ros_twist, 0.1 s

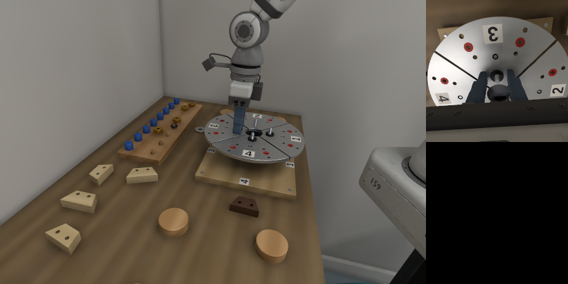R 445 -217 107, -1 0 -100, -33 -94 0, 32. Base. Camera 575 338 388, -10 -86 -51, -99 9 6

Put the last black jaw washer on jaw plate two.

twist: {linear: {x: 0.009, y: -0.018, z: 0.084}, angular: {x: 0.00, y: 0.00, z: 0.00}}
gripper: {position: 0.032}
cmd_vel: {linear: {x: 0.000, y: 0.000}, angular: {z: 0.00}}
